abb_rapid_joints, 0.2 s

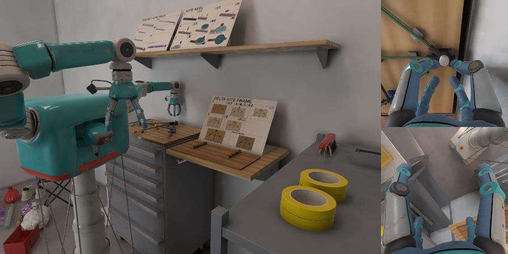R joints 116 56 -77 99 122 -98 -19, 394 -143 270, 0 0 -100, 0 100 0, 126, tips 0 -73 123, 72 0 123, 0 72 123, -72 0 123. L joints 103 138 -115 56 -80 90 56, 15 829 101, 0 0 -100, -50 87 0, 31, tips 0 22 123, 22 0 123, 0 -22 123, -22 0 123. Torso joints 483. Base. Camera 891 -707 431, -42 87 -24, 90 44 0
T_ROB_R: MoveAbsJ [115.7,55.6,-76.6,99.3,122.2,-97.8,-19.1], vmax, fine, tool0;
T_ROB_R: g_MoveTo 126.1;
T_ROB_R: Set_thumb [0.0,-72.6,123.2];
T_ROB_R: Set_index [72.4,0.0,123.3];
T_ROB_R: Set_middle [0.0,72.4,123.3];
T_ROB_R: Set_ring [-72.4,0.0,123.3];
T_ROB_L: MoveAbsJ [103.4,137.8,-114.6,56.4,-80.2,90.3,55.8], vmax, fine, tool0;
T_ROB_L: g_MoveTo 31.0;
T_ROB_L: Set_thumb [0.0,22.3,123.4];
T_ROB_L: Set_index [21.5,0.0,123.3];
T_ROB_L: Set_middle [0.0,-22.1,123.1];
T_ROB_L: Set_ring [-21.8,0.0,123.3];
Set_torso [482.6];
Set_base [0.0,0.0,0.0];

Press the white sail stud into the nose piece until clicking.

T_ROB_R: Set_thumb [0.0,-72.5,123.2];
T_ROB_R: Set_middle [0.0,72.3,123.3];
T_ROB_L: MoveAbsJ [103.0,137.7,-114.1,56.3,-80.2,90.7,55.8], vmax, fine, tool0;
T_ROB_L: g_MoveTo 31.3;
T_ROB_L: Set_thumb [0.0,22.1,123.4];
T_ROB_L: Set_index [21.4,0.0,123.4];
T_ROB_L: Set_middle [0.0,-22.8,123.6];
T_ROB_L: Set_ring [-21.4,0.0,123.4];
